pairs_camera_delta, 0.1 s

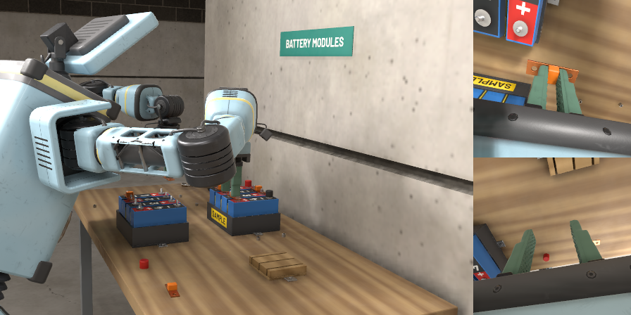R -15 75 1300, -3 99 16, 42 16 -89, 48. L -213 48 1687, -3 98 18, -44 -17 88, 13. Base. Camera 495, 3 -98 -17

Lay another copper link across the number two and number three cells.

R: position x=+0 y=+0 z=+0 rotation rx=+0.1 ry=+0.0 rz=+0.0 | L: position x=+8 y=+11 z=-63 rotation rx=-0.2 ry=+0.3 rz=+0.0 grip=-13 | base forward=+0 left=+0 turn_left=+0.0
